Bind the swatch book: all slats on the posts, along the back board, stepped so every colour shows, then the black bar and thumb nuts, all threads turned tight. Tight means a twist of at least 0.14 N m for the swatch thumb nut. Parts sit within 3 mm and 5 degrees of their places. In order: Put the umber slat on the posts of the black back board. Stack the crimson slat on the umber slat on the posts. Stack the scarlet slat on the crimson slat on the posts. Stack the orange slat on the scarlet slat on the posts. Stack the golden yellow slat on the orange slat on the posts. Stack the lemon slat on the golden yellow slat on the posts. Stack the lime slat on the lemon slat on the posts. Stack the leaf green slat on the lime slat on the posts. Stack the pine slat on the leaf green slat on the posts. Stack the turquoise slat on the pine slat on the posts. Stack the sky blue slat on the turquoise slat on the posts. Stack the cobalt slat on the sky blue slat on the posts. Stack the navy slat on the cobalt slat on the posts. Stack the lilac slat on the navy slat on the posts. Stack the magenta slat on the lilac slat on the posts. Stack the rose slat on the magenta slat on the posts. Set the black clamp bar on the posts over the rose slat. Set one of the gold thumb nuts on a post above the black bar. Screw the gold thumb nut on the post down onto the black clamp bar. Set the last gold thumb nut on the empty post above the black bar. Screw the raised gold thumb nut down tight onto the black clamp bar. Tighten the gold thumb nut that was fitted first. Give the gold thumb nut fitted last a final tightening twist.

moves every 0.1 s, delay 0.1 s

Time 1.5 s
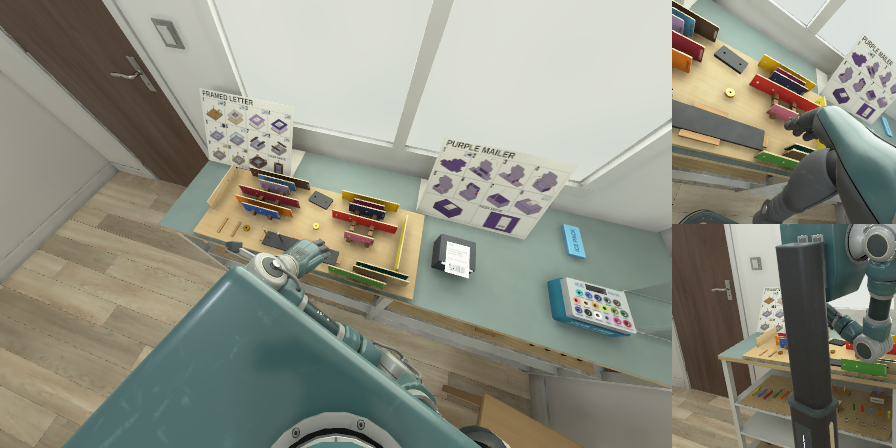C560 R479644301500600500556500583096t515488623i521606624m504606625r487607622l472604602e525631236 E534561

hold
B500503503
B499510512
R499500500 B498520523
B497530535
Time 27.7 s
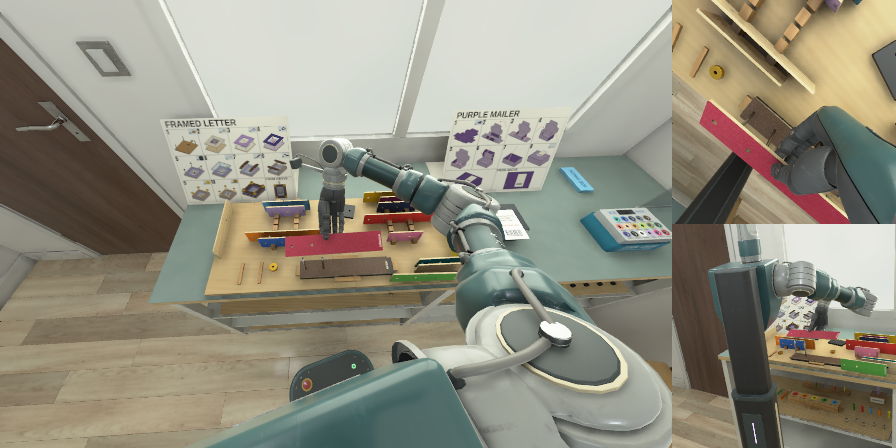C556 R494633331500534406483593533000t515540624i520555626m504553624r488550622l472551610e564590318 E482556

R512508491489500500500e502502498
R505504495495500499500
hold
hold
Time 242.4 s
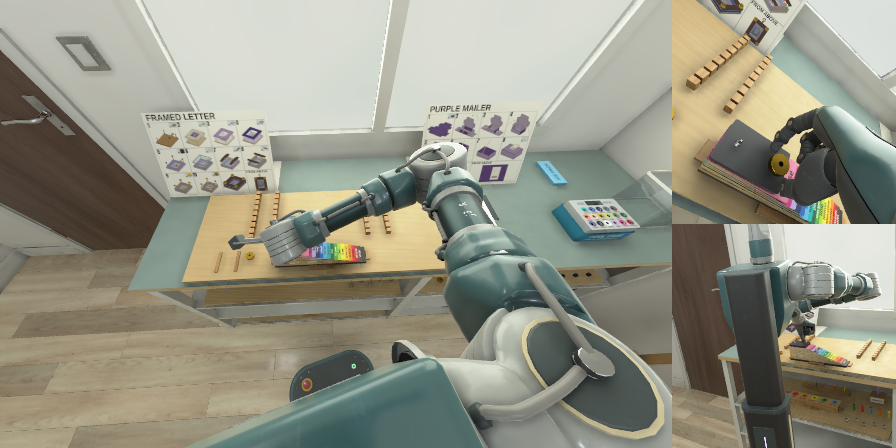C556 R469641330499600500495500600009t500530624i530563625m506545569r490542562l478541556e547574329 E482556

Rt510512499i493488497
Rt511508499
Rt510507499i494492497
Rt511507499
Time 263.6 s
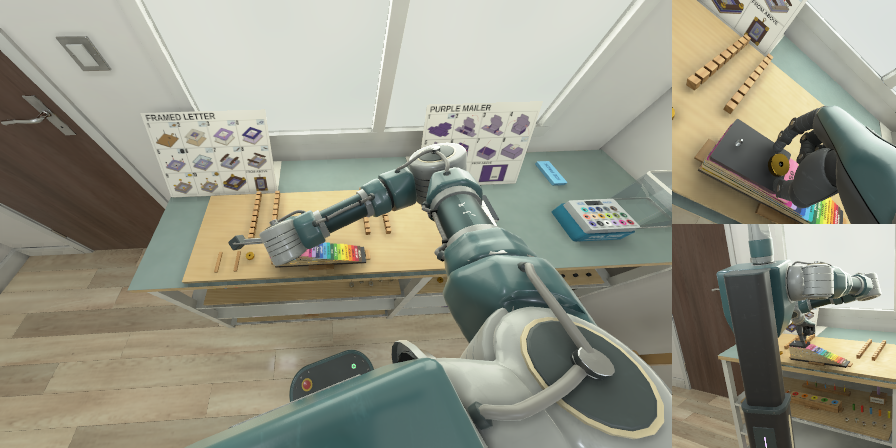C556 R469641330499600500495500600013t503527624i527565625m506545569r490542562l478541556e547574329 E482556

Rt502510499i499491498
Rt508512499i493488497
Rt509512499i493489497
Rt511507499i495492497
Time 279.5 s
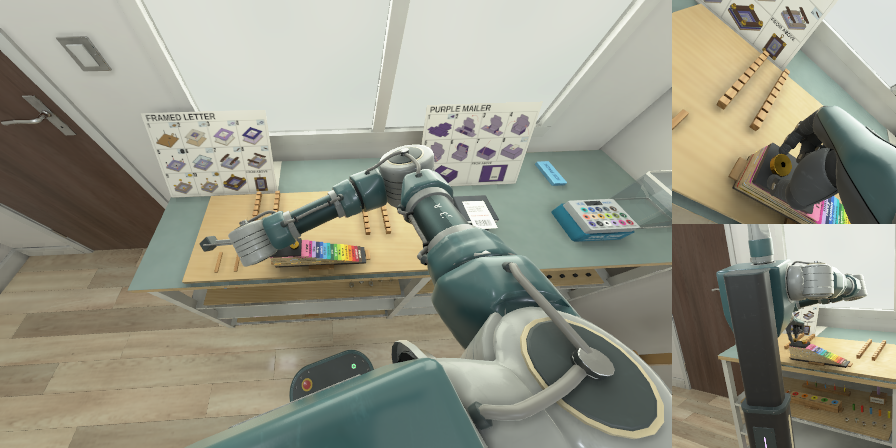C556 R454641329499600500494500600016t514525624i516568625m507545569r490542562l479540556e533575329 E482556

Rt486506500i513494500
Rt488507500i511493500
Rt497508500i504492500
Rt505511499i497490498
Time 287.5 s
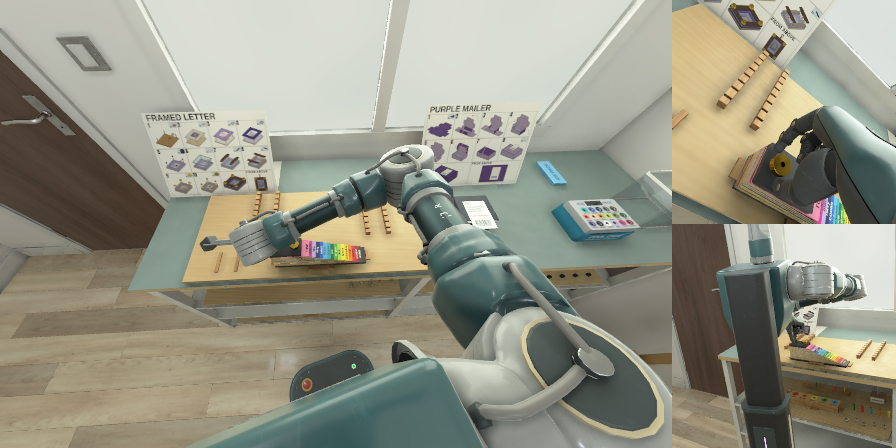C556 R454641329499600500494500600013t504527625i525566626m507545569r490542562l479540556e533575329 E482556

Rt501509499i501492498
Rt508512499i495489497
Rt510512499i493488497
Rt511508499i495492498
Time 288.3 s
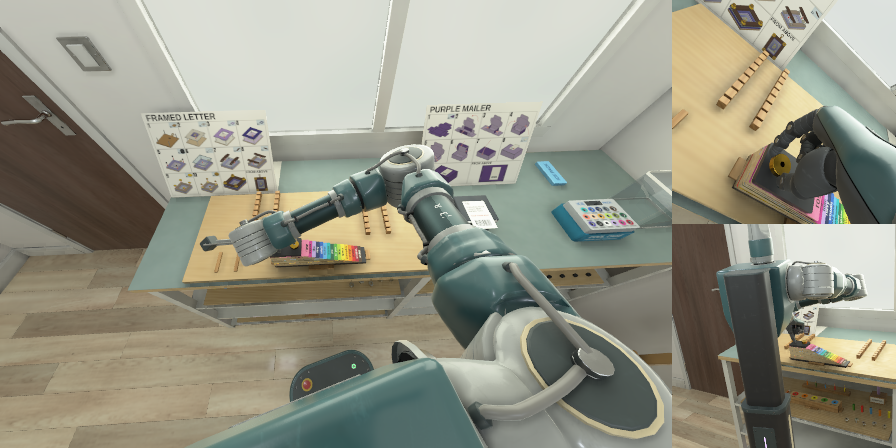C556 R454641329499600500494500600005t504532625i526559625m507545569r490542562l479540556e533575329 E482556

Rt512511496i494492496
Rt511512496i494491496
Rt510513496
Ri498489497
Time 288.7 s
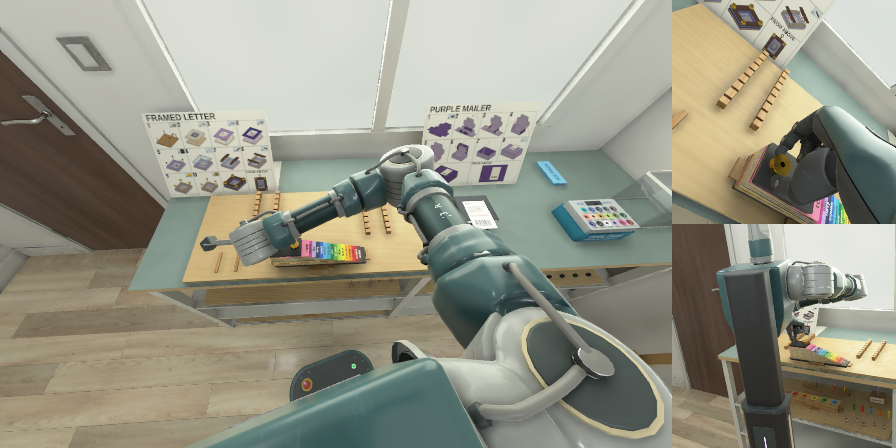C556 R455641329499600500494500600010t511528625i518563625m507545569r490542562l479540556e533575329 E482556

Rt502500499i498502500
Rt501497499i499505500
Rt499496500i500505500
Rt495498500i505502500
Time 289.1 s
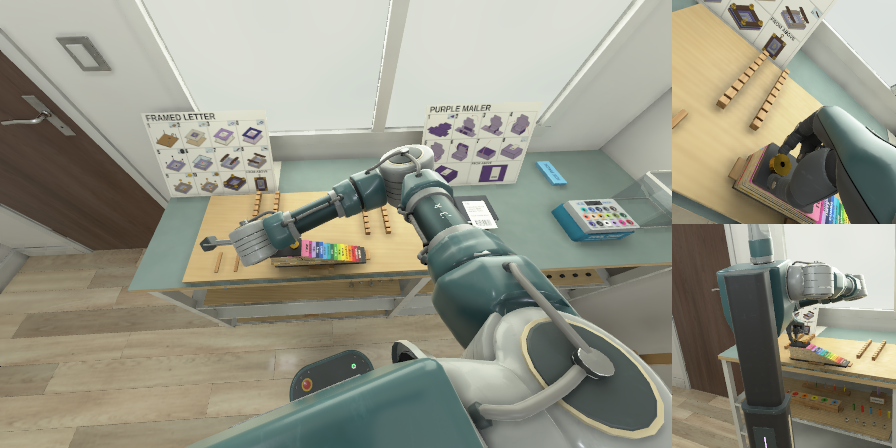C556 R454641329499600500494500600014t514526624i515567625m507545569r490542562l479540556e533575329 E482556

Rt489502500i510498500
R500500499t486506500i513494500
Rt489508500i511493500
Rt497509500i504492499
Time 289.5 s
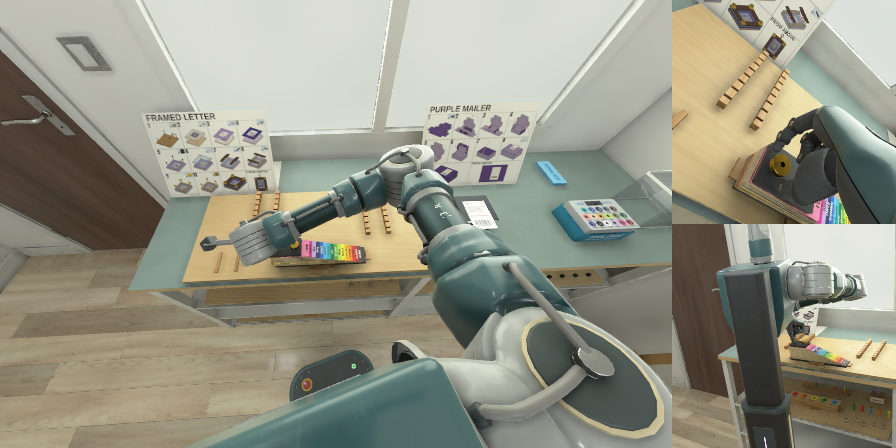C556 R455641329499600500494500600011t501528624i528564625m507545569r490542562l479540556e533575329 E482556

Rt505511499i497490498
Rt510512499i493488497
Rt511508500i494492498
Rt511508499
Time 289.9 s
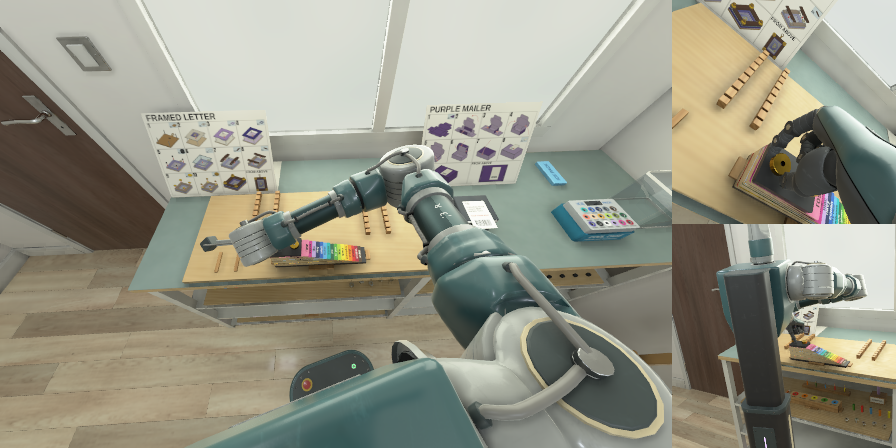C556 R455641329499600500494500600001t501534624i528557625m507545569r490542562l479540556e533575329 E482556

Ri495493497
Rt511509498
Rt512510497i495492496
Rt512511496i494492496
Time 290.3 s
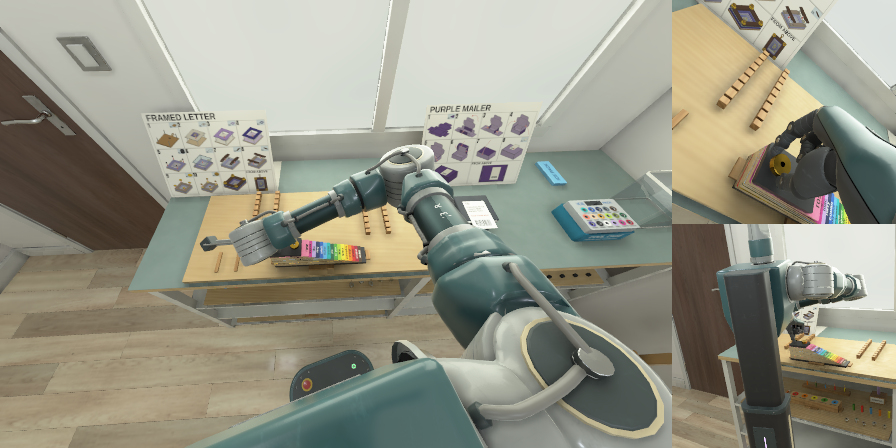C556 R455641329499600500494500600006t504531625i525559625m507545569r490542562l479540556e533575329 E482556

Rt512512496i494491496
Rt511513496i495490496
hold
Rt502501499i497501500
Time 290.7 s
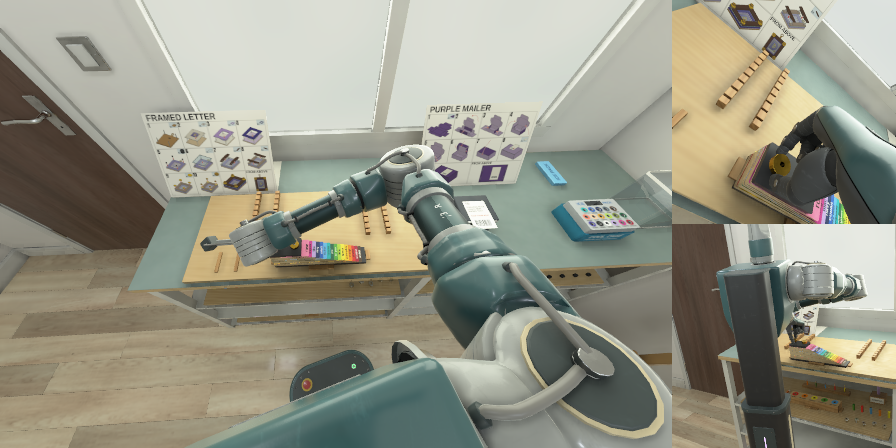C556 R455641329499600500494500600010t513528625i517563625m507545569r490542562l479540556e533575329 E482556

Rt501498499i499504500
Rt500496499i499505500
Rt498498500i503503500
Rt491500500i508500500
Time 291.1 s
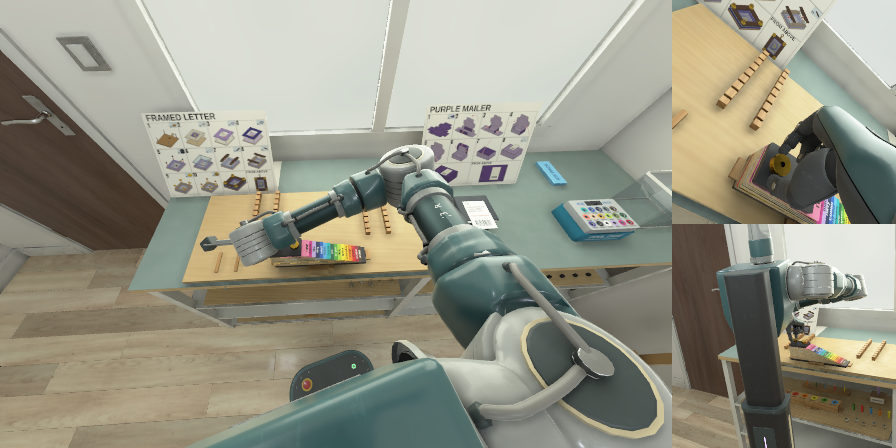C556 R455641329499600500494500600016t514525624i515568625m507545569r490542562l479540556e533575329 E482556

Rt487505500i513496500
Rt486507500i512493500
Rt493508500i507493500
Rt502510500i499491499
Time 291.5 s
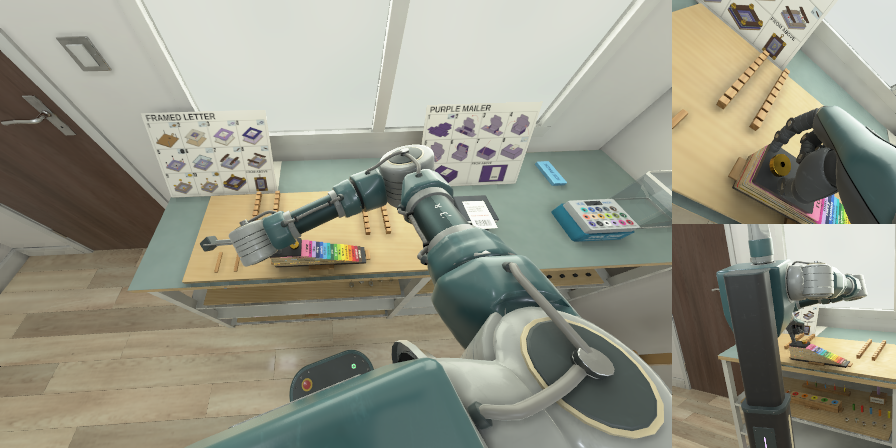C556 R455641329499600500494500600009t499530624i530563625m507545569r490542562l479540556e533575329 E482556

Rt509512499i494488497
Rt510512498i493488496
Rt511508499i495492497
Ri495493497
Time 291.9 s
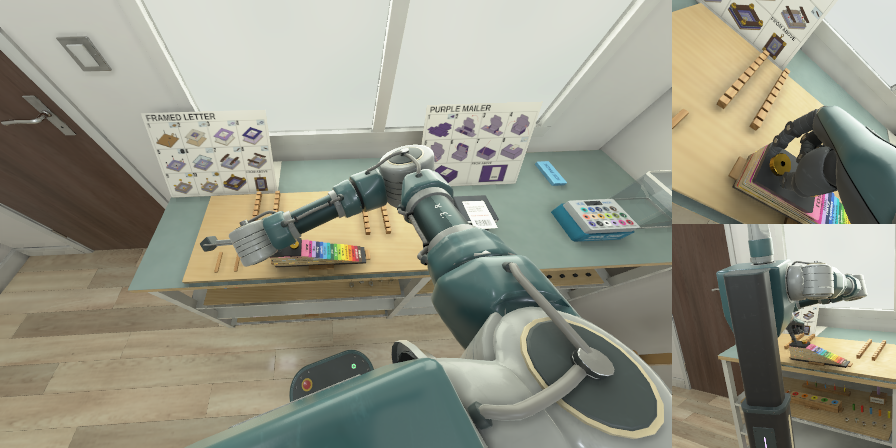C556 R455641329499600500494500600001t501535624i527557625m507545569r490542562l479540556e533575329 E482556

Rt512508499i495493497
Rt512509498i495492497
Rt512510497i494492496
Rt512511496i494491496
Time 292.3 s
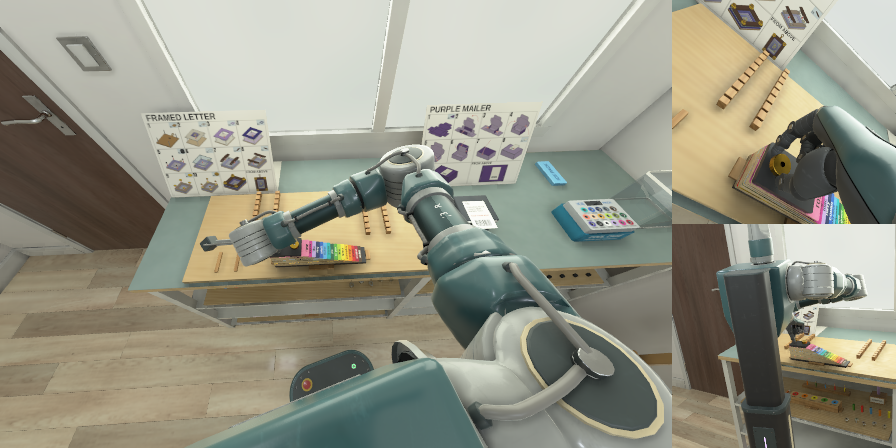C556 R455641329499600500494500600007t505531625i524560626m507545569r490542562l479540556e533575329 E482556

Rt511513496i495490496
Rt510514496i497489496
hold
Rt501499499i498503500
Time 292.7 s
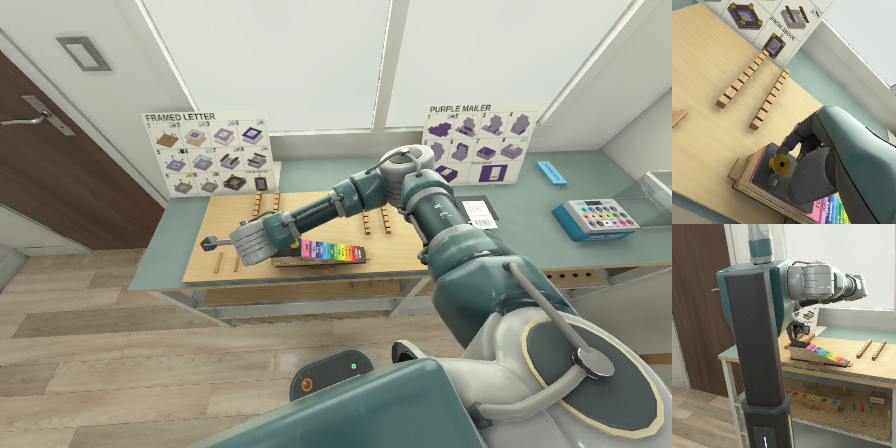C556 R455641329499600500494500600010t514529625i516563625m507545569r490542562l479540556e533575329 E482556

Rt500496499i499505500
Rt499496500i501504500
Rt494499500i506502500
Rt488503500i511498500
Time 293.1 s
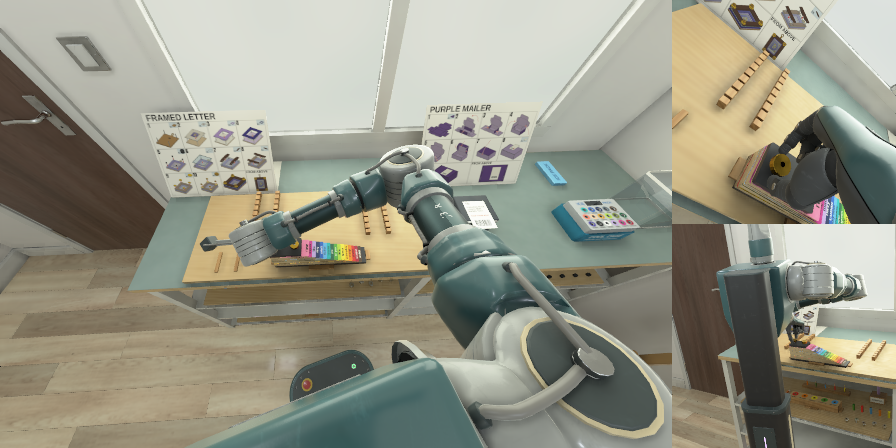C556 R455641329499600500494500600016t514525624i516568625m507545569r490542562l479540556e533575329 E482556

Rt486507500i513494500
Rt490508500i509492500
Rt498509500i502492499
Rt506511499i496489498
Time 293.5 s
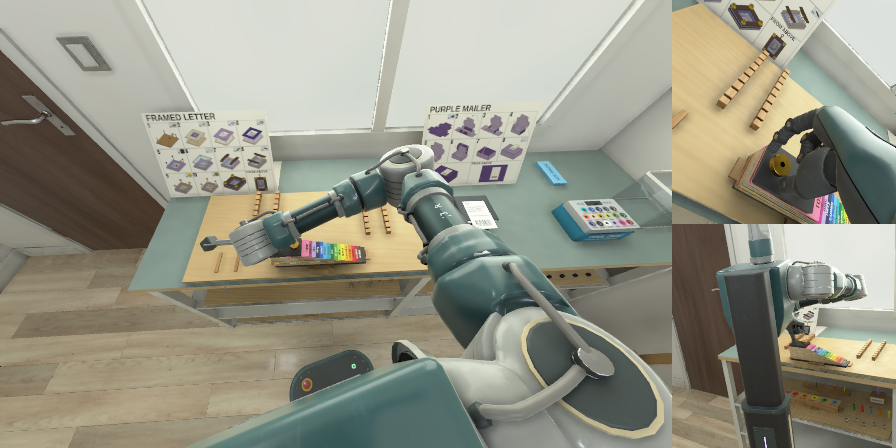C556 R455641329499600500494500600006t498532624i530561625m507545569r490542562l479540556e533575329 E482556

Rt510512498i493488496
R499500499t512508499i495492497
hold
Rt512508499i496493497
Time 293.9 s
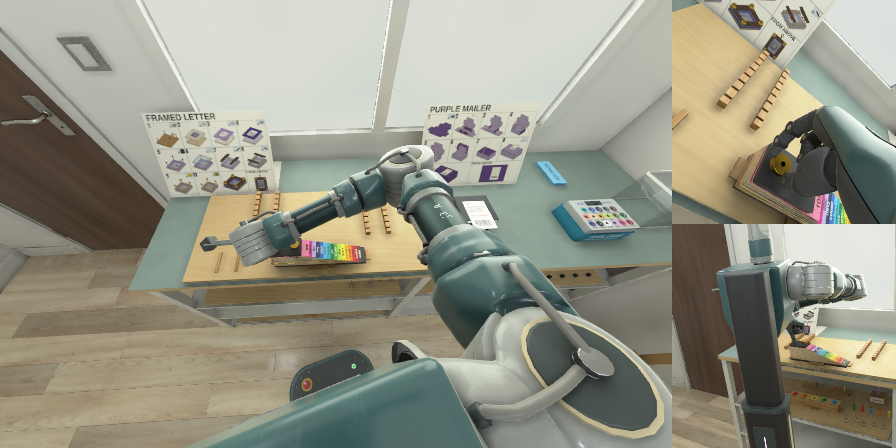C556 R455641329499600500494500600003t501534624i527557625m507545569r490542562l479540556e533575329 E482556

Rt512509498i495493497
Rt512510497i494492496
Rt512511496i494492496
Rt512512496i494491496
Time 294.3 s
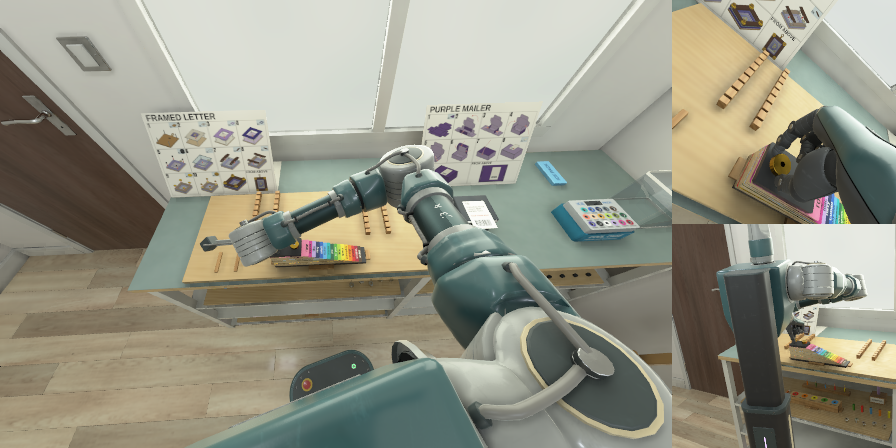C556 R454641329499600500494500600008t506530625i523561625m507545569r490542562l479540556e533575329 E482556

Rt511513496
Ri497489497
Rt503500499i498501500
Rt501497500i499504500
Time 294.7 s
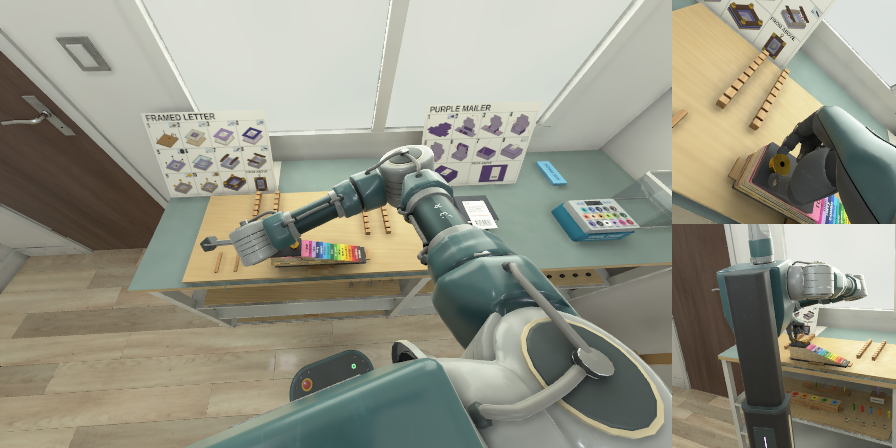C556 R455641329499600500494500600011t514529624i516564625m507545569r490542562l479540556e533575329 E482556

Rt500496500i500505500
Rt497498500i504503500
Rt490501500i509499500
Rt486505500i513495500
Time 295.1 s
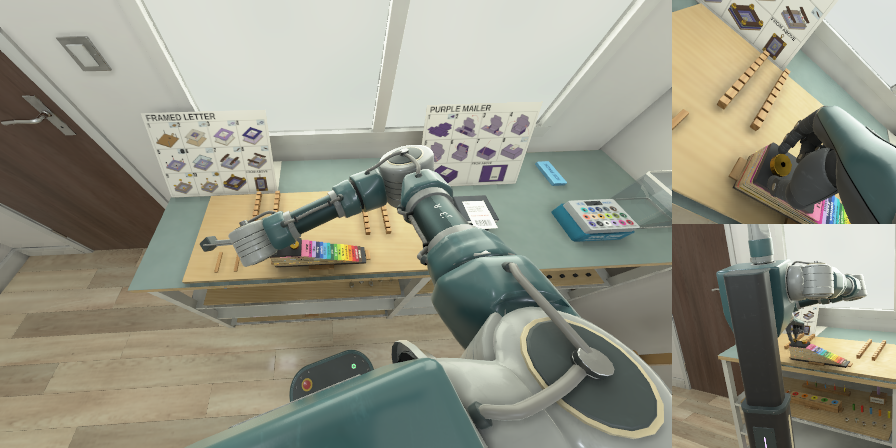C556 R454641329499600500494500600016t512525624i518568625m507545569r490542562l479540556e533575329 E482556

Rt487507500i511493500
Rt495508500i505492500
Rt504510499i498490498
Rt510512499i494488497
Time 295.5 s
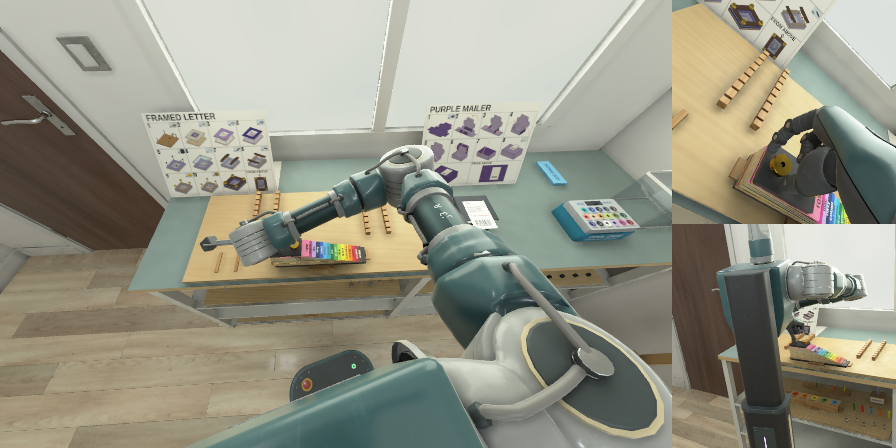C556 R454641329499600500494500600004t499533624i530560625m507545569r490542562l479540556e533575329 E482556

Rt512509499i494491497
hold
Rt511508499i495493497
Rt511509498i495493497
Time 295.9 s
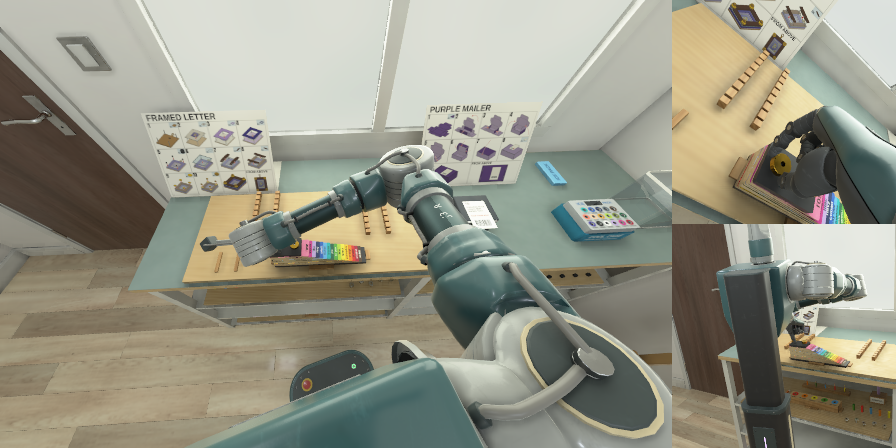C556 R454641329499600500494500600003t502533625i527558625m507545569r490542562l479540556e533575329 E482556

Rt512510497i495493496
Rt512511497i495492496
Rt511512496i494491496
Rt511513496
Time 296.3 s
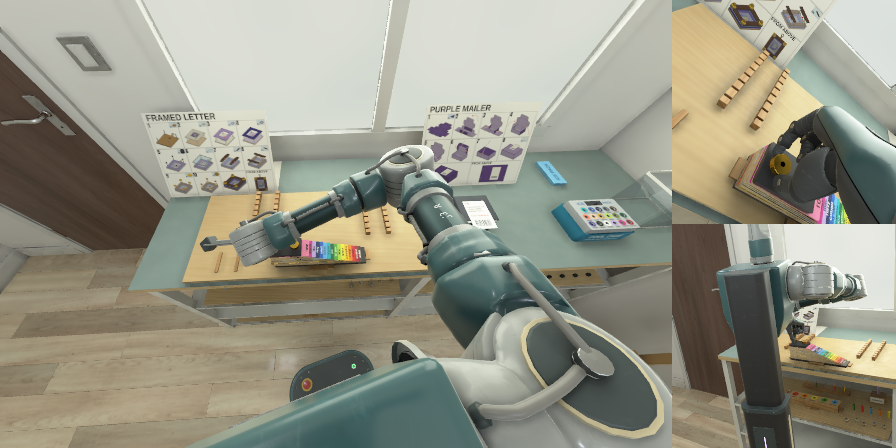C556 R454641329499600500494500600008t508530625i522562625m507545569r490542562l479540556e533575329 E482556

Ri496489497
Rt504501499i497501500
Rt501498499i498503500
Rt500496500i500505500
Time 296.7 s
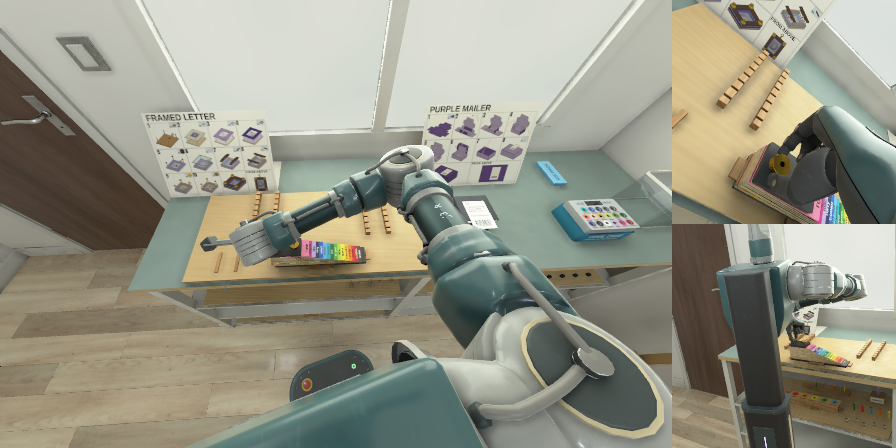C556 R454641329499600500494500600012t514528624i515565625m507545569r490542562l479540556e533575329 E482556

Rt498497500i502503500
Rt493499500i507501500
Rt487504500i512496500
Rt486507500i513493500
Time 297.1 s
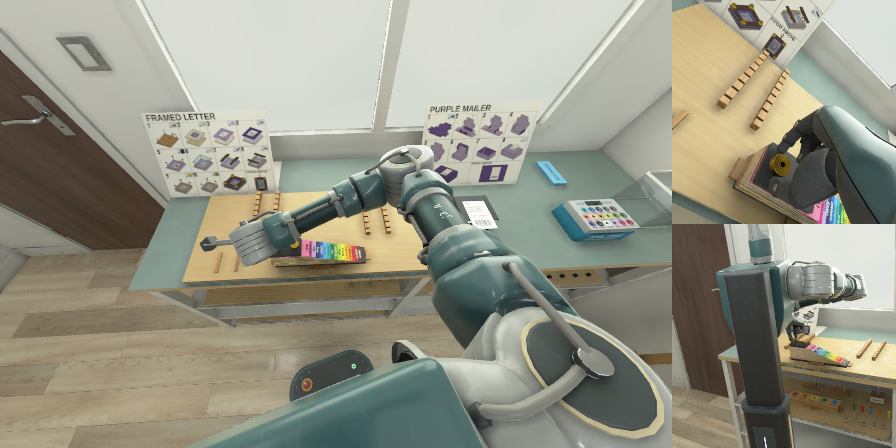C556 R454641329499600500494500600016t509525624i520568625m507545569r490542562l479540556e533575329 E482556

Rt492508500i508493500
Rt500509499i500492498
Rt508512499i495489497
Rt510513498i493488496
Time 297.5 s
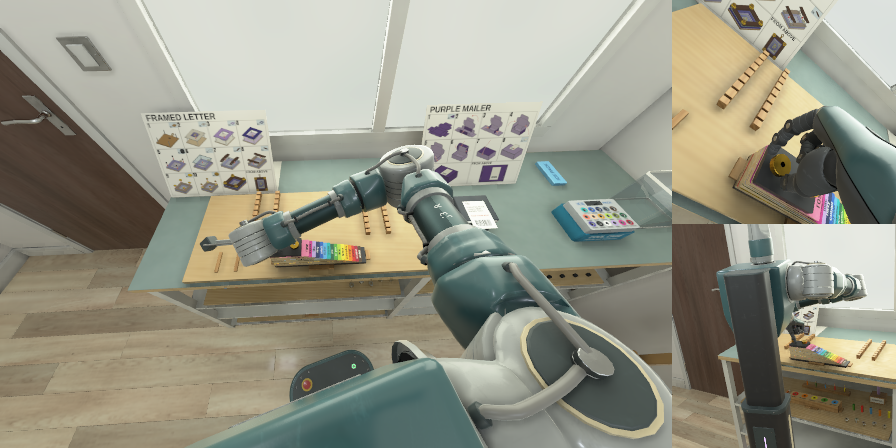C556 R454641329499600500494500600003t500534624i529558624m507545569r490542562l479540556e533575329 E482556

Rt511508499i495492498
Rt511508499
Rt511508499i495493497
Rt512509498
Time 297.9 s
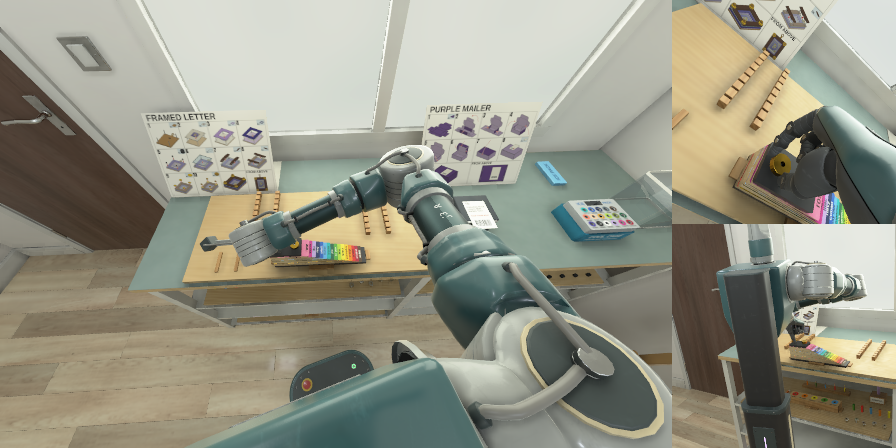C556 R454641329499600500494500600004t503533625i526558625m507545569r490542562l479540556e533575329 E482556

Rt512510497i494492496
Rt512511496i495491496
Rt511512496i495491496
Rt510513496i496490496
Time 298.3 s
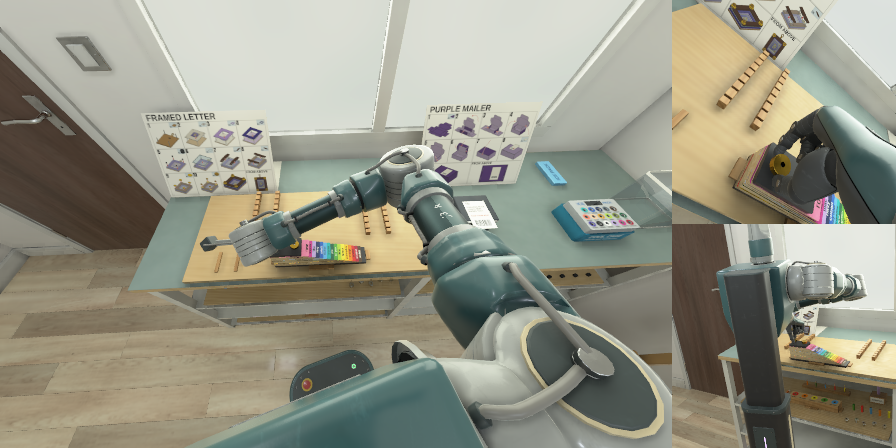C556 R454641329499600500494500600009t509529625i521562625m507545569r490542562l479540556e533575329 E482556

Rt508514496
Rt502500499i497502500
Rt500496499i499505500
Ri500505500
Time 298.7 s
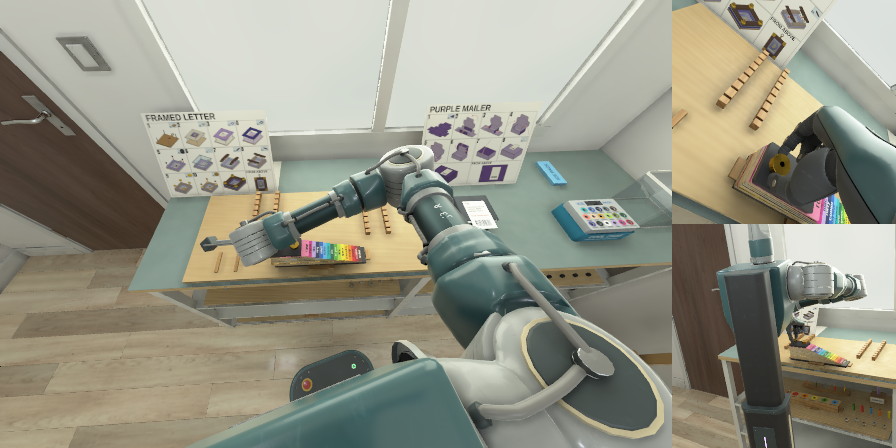C556 R454641329499600500494500600012t514527624i515565625m507545569r490542562l479540556e533575329 E482556

Rt495498500i505502500
Rt489502500i510498500
Rt486506500i514494500
Rt488508500i511493500
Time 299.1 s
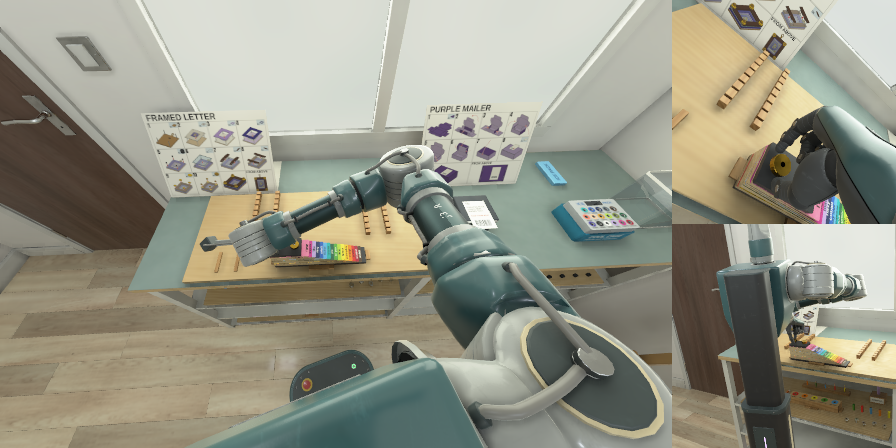C556 R454641329499600500494500600015t506526624i523567625m507545569r490542562l479540556e533575329 E482556

Rt497509500i504492499
Rt505511500i496490498
Rt510512499i493488497
Rt512508500
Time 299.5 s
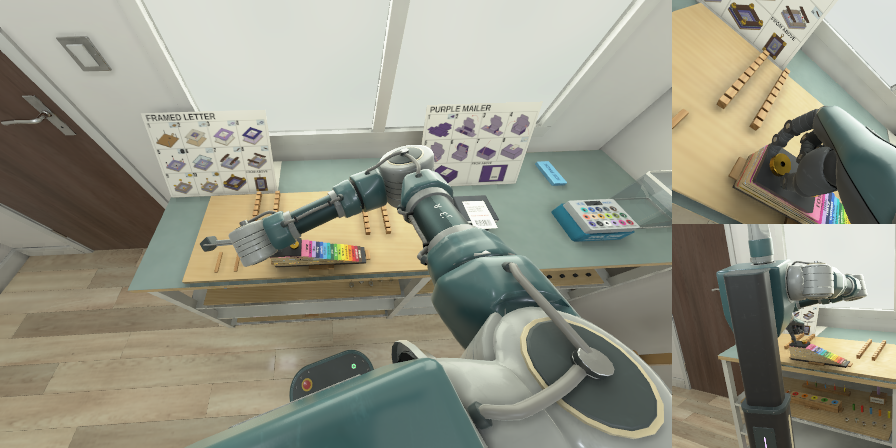C556 R454641329499600500494500600001t500535624i528557624m507545569r490542562l479540556e533575329 E482556

Rt511508499i495493497
Rt511508499
Rt512509498i495493497
Rt512510497i495492497
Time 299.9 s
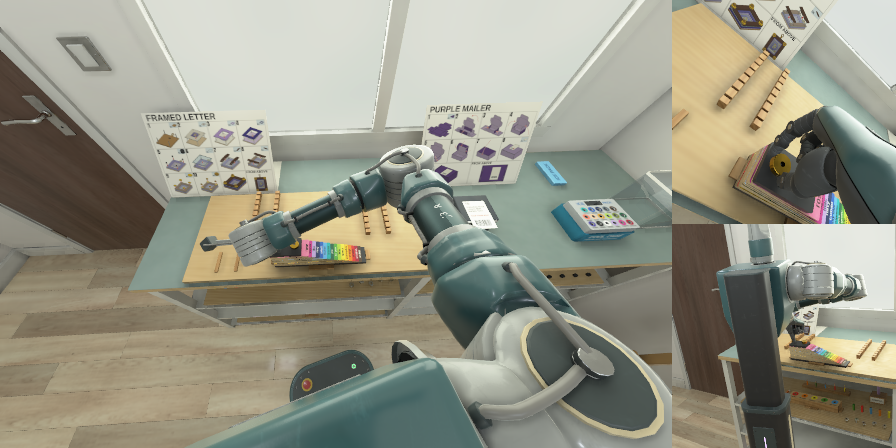C556 R454641329499600500494500600004t503532625i526559625m507545569r490542562l479540556e533575329 E482556

Rt512510496i494492496
Rt512512496i494491496
Rt511513496i495490496
Rt509514496
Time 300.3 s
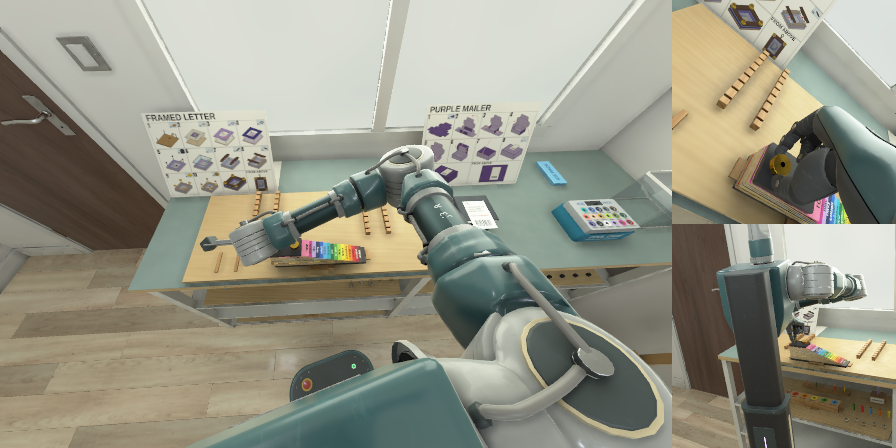C556 R455641329499600500494500600010t510529625i519563625m507545569r490542562l479540556e533575329 E482556

Rt503500499i497501500
Rt501498499i499504500
Rt500496500i499505500
Rt498498500i503503500
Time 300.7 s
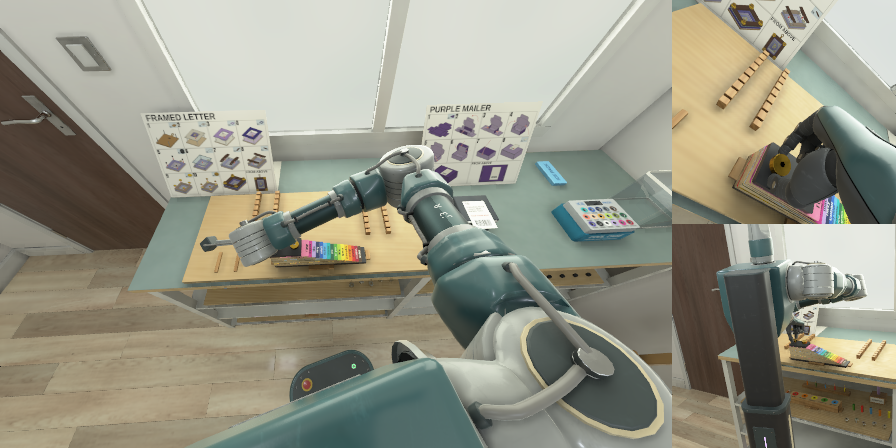C556 R454641329499600500494500600014t514527624i515566625m507545569r490542562l479540556e533575329 E482556

Rt491500500i508500500
R500500499t487504500i513496500
Rt486507500i512493500
Rt493508500i507492500
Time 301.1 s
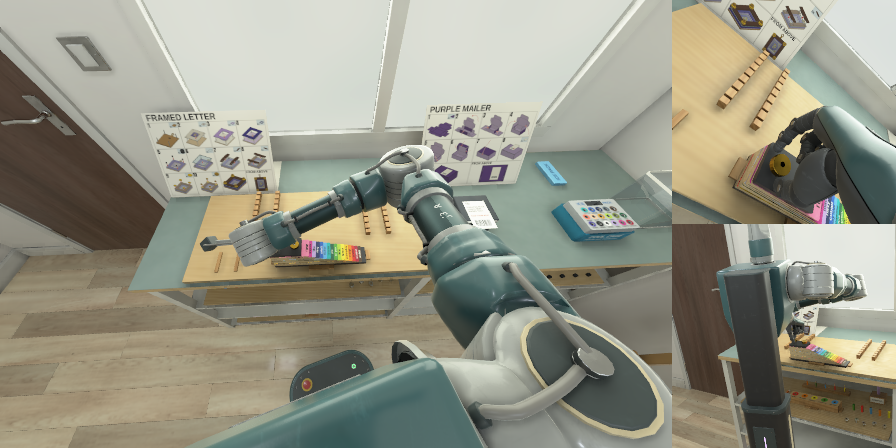C556 R455641329499600500494500600013t503527624i527566625m507545569r490542562l479540556e533575329 E482556

Rt502510500i499491499
Rt509512499i494488497
Rt510512498i493488496
Rt511508499i495492497
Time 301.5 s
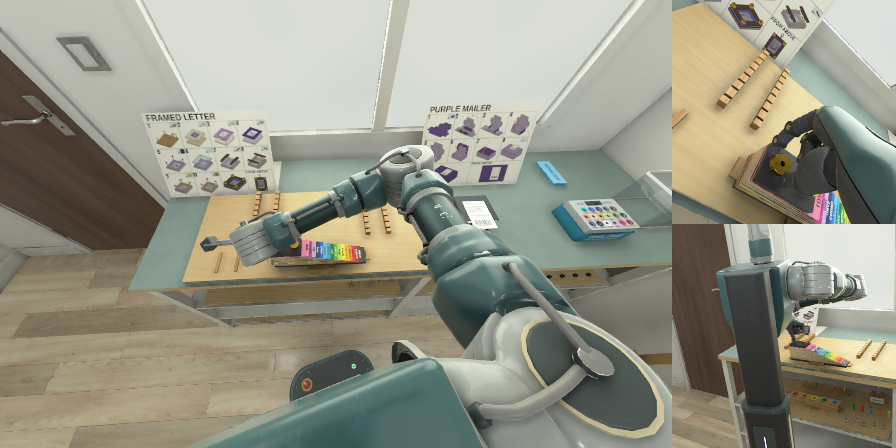C556 R455641329499600500494500600001t501535624i528557625m507545569r490542562l479540556e533575329 E482556

Ri495493497
Rt512508499i495493497
Rt512509497i495492496
Rt512510497i494492496
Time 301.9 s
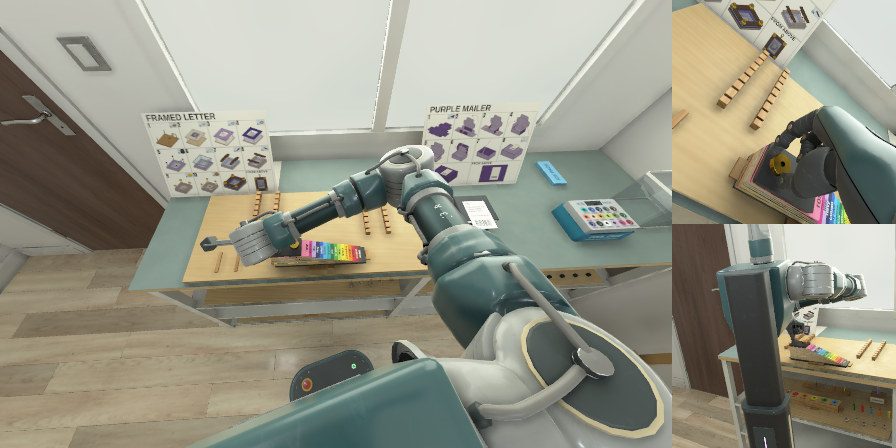C556 R455641329499600500494500600005t504532625i525560625m507545569r490542562l479540556e533575329 E482556

Rt512511496i494491496
Rt511512496i495490496
Rt509514496i496489496
Rt507514496
